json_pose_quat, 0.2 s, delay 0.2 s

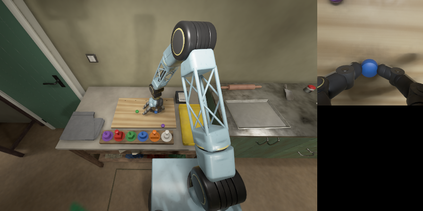R 632 225 71, 0 3 -100, 1 100 3, 23, tips 0 -25 175, 30 103 173, 0 21 177, -30 107 171. Base. Camera 16 203 924, 62 0 -78, 0 -100 0
{"arm": {"position": [0.632, 0.225, 0.071], "rotation": [0.001, -0.006, -1.000, -0.017], "gripper": 0.023, "thumb": [0.000, -0.025, 0.175], "index": [0.030, 0.103, 0.173], "middle": [0.000, 0.021, 0.177], "ring": [-0.030, 0.107, 0.171]}, "base": [0.000, 0.000, 0.000]}

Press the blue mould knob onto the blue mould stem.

{"arm": {"position": [0.597, 0.241, 0.156], "rotation": [0.002, -0.006, -1.000, -0.017], "gripper": 0.009, "thumb": [0.000, -0.005, 0.167], "index": [0.030, 0.108, 0.170], "middle": [0.000, -0.008, 0.164], "ring": [-0.030, 0.100, 0.175]}}
